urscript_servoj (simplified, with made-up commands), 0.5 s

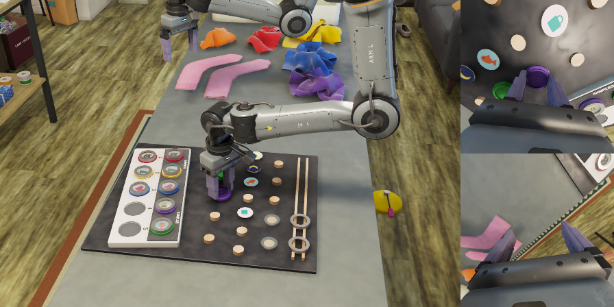R joints 15 4 -16 99 19 -114 32, 490 -188 238, 0 0 -100, 57 82 0, 94. L joints -19 5 -6 101 -17 -82 -14, 305 208 36, 0 0 -100, 60 80 0, 43. Torso joints 713. Base. Camera 120 1257 859, 13 -82 -56, -99 -15 -1
right: servoj([0.2611, 0.0678, -0.2716, 1.7280, 0.3347, -1.9851, 0.5501])
right: rq_move(0)
left: servoj([-0.3287, 0.0787, -0.1016, 1.7689, -0.2918, -1.4293, -0.2372])
left: rq_move(138)
set_torso([0.713])
set_base([0.000, 0.000, 0.0000])

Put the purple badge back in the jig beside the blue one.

right: servoj([0.2627, 0.0673, -0.2714, 1.7266, 0.3346, -1.9847, 0.5500])
left: servoj([-0.2922, 0.0320, -0.0342, 1.8042, -0.3257, -1.5087, -0.2810])
left: rq_move(151)
